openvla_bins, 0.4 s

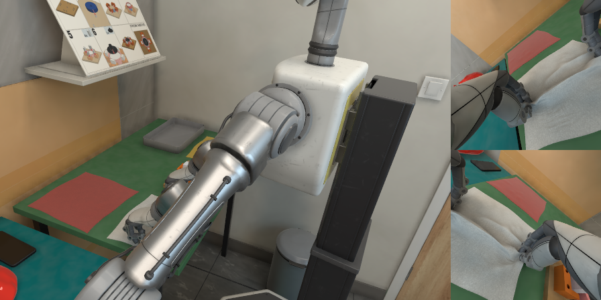R -165 181 1097, -6 90 44, -94 -20 29, 0, tips 18 49 133, 27 61 135, 10 59 136, -11 47 60. L -234 265 928, -10 88 46, 93 25 -27, 8, tips 18 -44 129, 24 -58 132, 6 -77 132, -10 -43 68. Base. Camera 696, 10 -88 -46

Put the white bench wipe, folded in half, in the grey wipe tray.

128 128 128 128 128 128 0 128 128 128 128 128 128 128 128 128 128 128 128 128 128 128 128 128 128 0 129 123 126 127 134 127 128 133 128 128 127 125 128 128 128
